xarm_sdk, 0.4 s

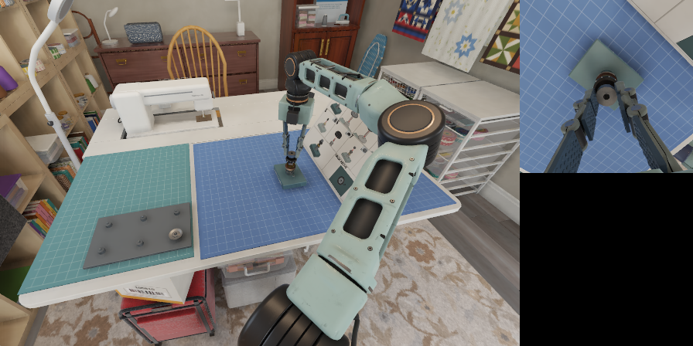R 454 -406 131, 0 -2 -100, -85 -53 1, 26. Base. Camera -13 84 615, 60 -45 -66, -60 -80 0
arm.set_servo_cartesian([453.8, -405.5, 131.2, 179.6, -1.0, -57.8])
arm.set_gripper_position(162)
base.move(0.0, 0.0, 0.0)

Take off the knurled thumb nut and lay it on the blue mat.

arm.set_servo_cartesian([453.4, -403.6, 133.1, 179.2, -0.3, -27.0])
arm.set_gripper_position(116)
